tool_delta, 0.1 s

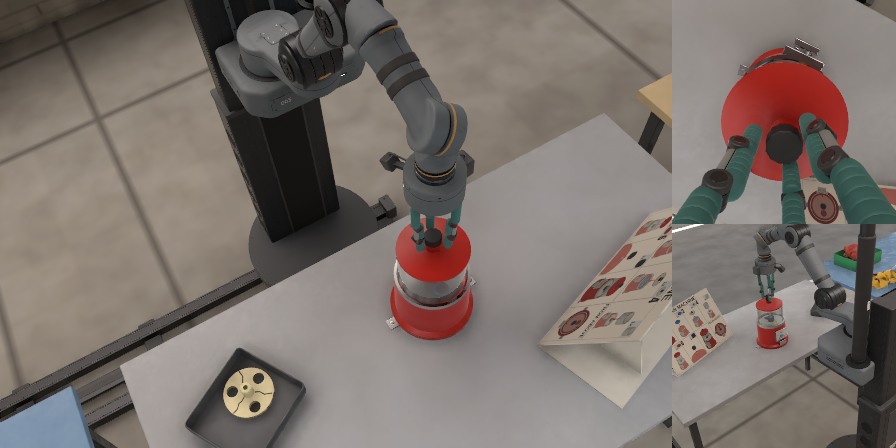R 63 1034 638, 0 100 0, -9 0 100, 42. Base. Camera 1305, -9 83 55, 99 11 0

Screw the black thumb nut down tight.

R500500500500499447500 B500500500
